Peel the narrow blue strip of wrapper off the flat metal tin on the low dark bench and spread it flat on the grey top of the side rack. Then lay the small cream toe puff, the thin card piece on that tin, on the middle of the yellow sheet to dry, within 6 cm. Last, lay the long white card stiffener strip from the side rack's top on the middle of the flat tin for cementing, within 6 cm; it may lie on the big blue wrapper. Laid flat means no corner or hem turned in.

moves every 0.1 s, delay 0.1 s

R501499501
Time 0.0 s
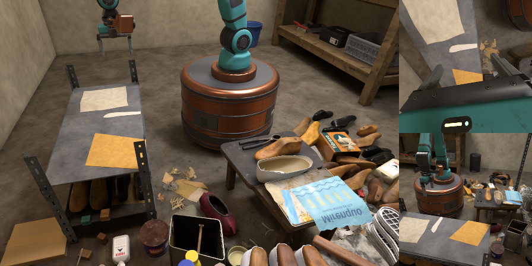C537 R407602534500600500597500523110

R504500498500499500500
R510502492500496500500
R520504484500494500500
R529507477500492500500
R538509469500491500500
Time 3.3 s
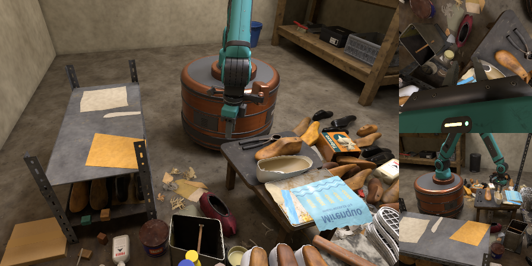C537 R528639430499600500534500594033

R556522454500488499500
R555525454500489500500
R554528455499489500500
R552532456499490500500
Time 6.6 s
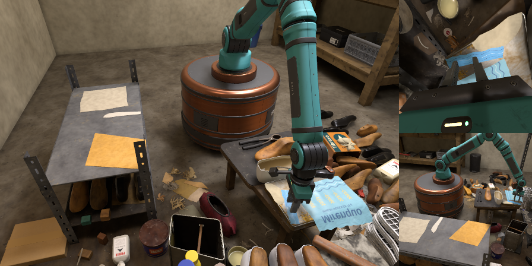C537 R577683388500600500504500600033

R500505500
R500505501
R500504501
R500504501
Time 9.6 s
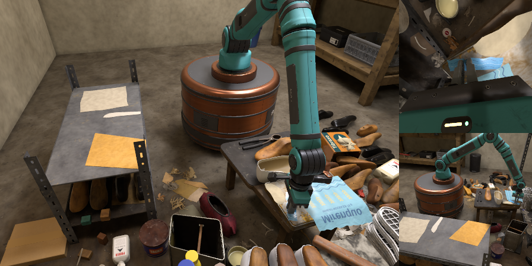C537 R577688388500600500503500600007

hold
hold
hold
R499493502
R496484503
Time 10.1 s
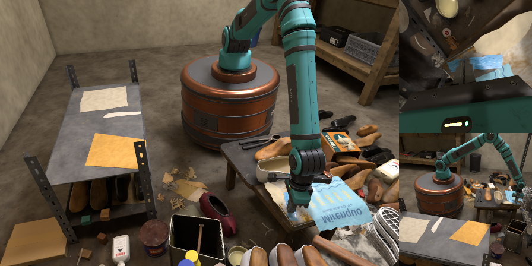C537 R577688388500600500503500600002

R492470506
R488457508
R480447513500504500500
R472442518500507500500
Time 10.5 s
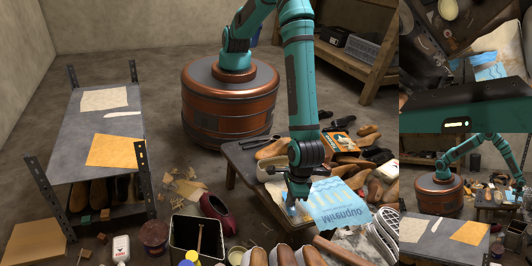C537 R575680390500600500503500600002

R463443524500512500500
R456446529500514500500
R450453533500517500500
R446460535501518500500
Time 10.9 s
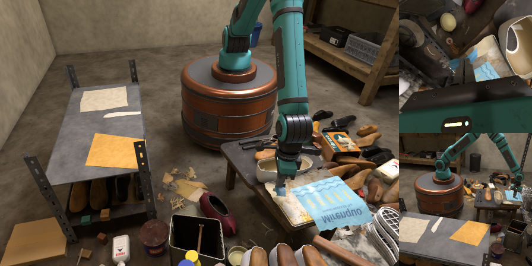C537 R563663397500600500516500599002

R443466537501520500500
R441472539501521501500
R438477540500522501500
R437482541500523501500
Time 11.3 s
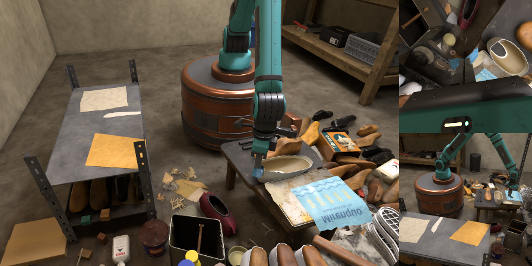C537 R545652409501600500536500593002

R437486541500524501500
R437489541500524500500
R437491542500525500500
R436492542501525500500
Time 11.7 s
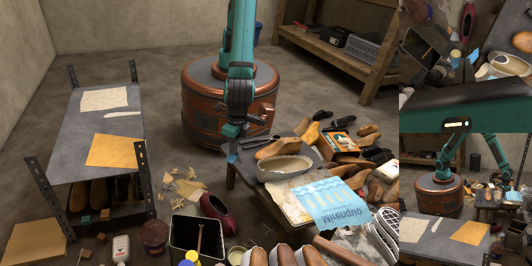C537 R528649420500600500556500583002

R436492542501526501500
R436493541500526501500
R436494542500526501500
R436493542500526501500
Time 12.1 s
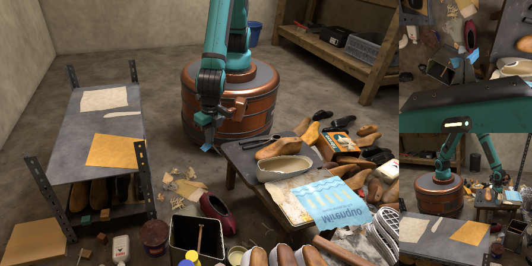C537 R505646434501600500579500561002

R436494542500526501500
R437493542500526501500
R437493542500526501500
R436493541501525501500
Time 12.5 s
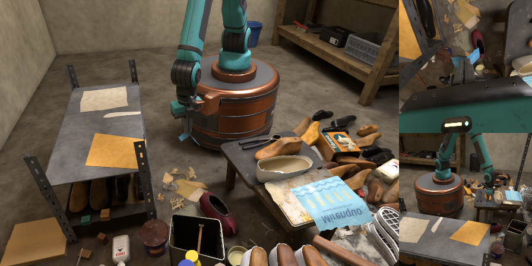C537 R485645447501600500593500537002

R436494541501525500500
R436495541501524500500
R436496542500524501500
R435497542500523501500
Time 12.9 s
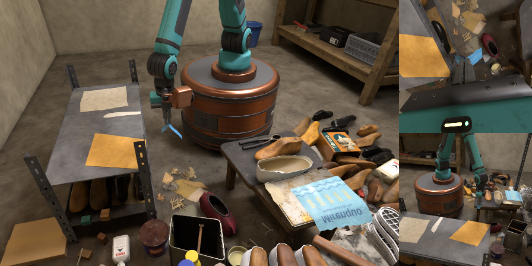C537 R468644458501600500599499514002

R435498541500522501500
R435500540500521501500
R435503540500520501500
R435506540501519501500
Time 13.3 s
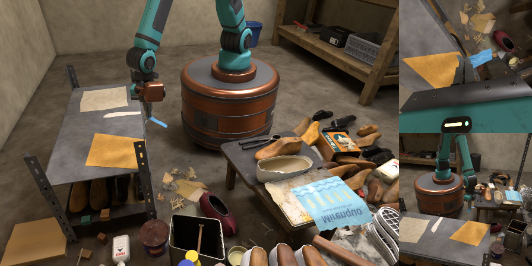C537 R445643473501600500599499486002

R435511539501518501500
R436517537501516501500
R439527533500513501500
R443536529
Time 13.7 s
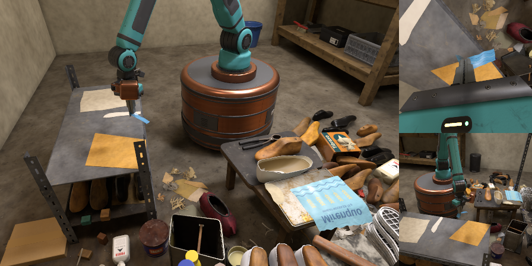C537 R425647485501600500595500467002

R449542524500504501500
R455545520
R463541516
R471536512
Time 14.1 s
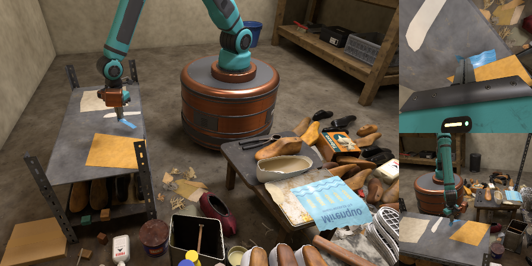C537 R409660492500600500593500462002

R479526509
R487518506
R493510504
hold
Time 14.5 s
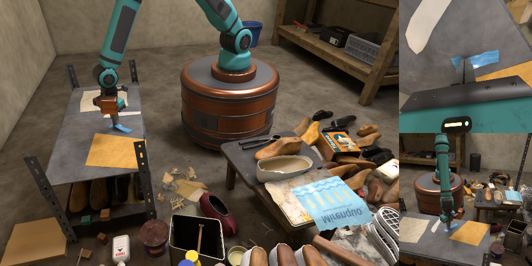C537 R403669495500600500593500462002

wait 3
R500499500
R500501500
R500503500
R500504500
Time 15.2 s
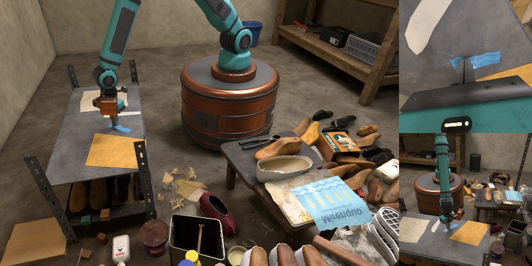C537 R402670495500600500593500463002

R500504500
R500504501
R500503501
R500503501
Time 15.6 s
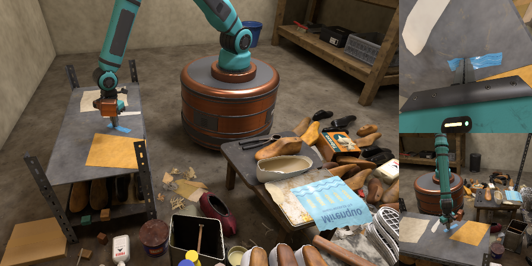C537 R402672495500600500593500463002

R501503500
R501503500
R500499501
hold
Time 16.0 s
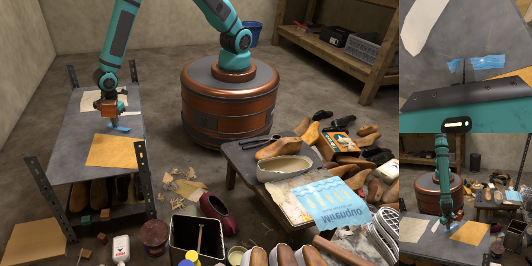C537 R402673495500600500593500463002

hold
hold
R501499500
hold
hold
hold
R500501500500500500510
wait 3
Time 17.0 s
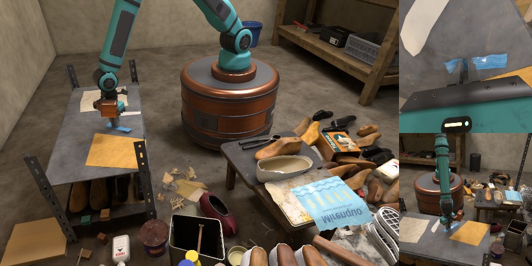C537 R402673495500600500593500463012

R501501501500501500511
hold
R501501501500500500511
hold
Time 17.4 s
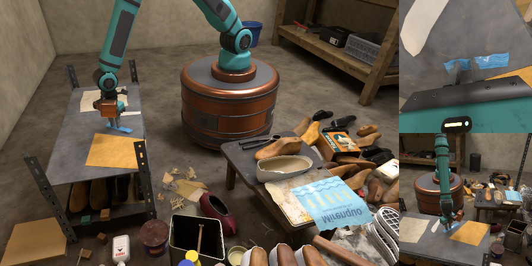C537 R402673495500600500593500462022

hold
R500501501500500500500
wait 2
R503493499
R506484498
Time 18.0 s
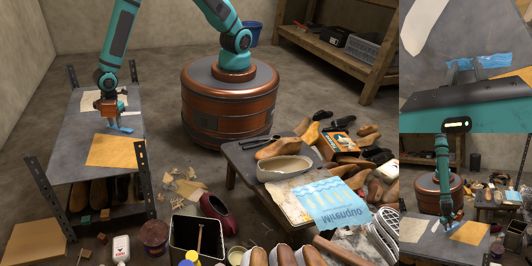C537 R402673495500600500593500462033

R514472496
R523463494
R538461491500498500500
R552464488500497500500
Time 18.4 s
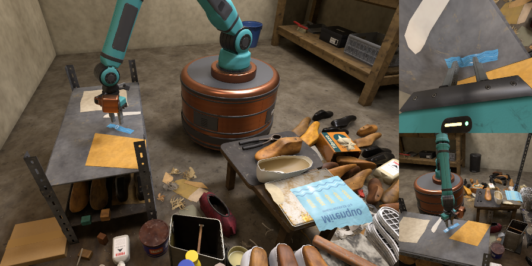C537 R406665494500600500593500462033

R563470487500495500500
R570478486500494500503
R573486487500493499500
R575492486500493499503
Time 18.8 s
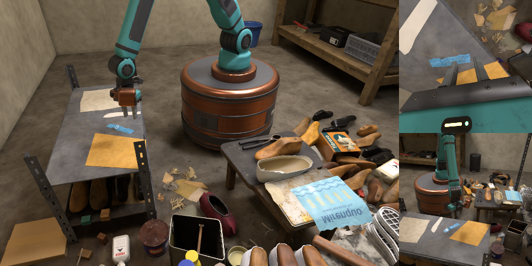C537 R422657490499600500594501466036

R575496485500492499500
R575498483500492500504
R574499480499491500500
R573500477499491499503
